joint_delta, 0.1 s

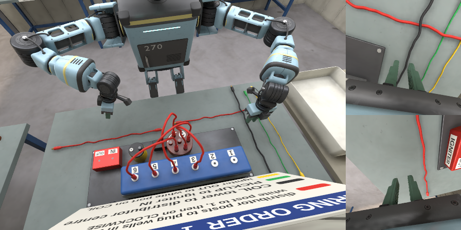R joints 129 54 -120 125 -98 91 -17, 396 -321 114, 1 -36 -93, 100 -6 4, 22. L joints 110 53 -99 85 -87 80 -144, 538 358 78, -3 -4 -100, -8 100 -4, 22. Torso joints 454. Base. Camera 876 -50 765, -54 5 -84, 16 99 -4

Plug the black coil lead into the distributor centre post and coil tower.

R504510487523488523482500 L502512494512474497462500
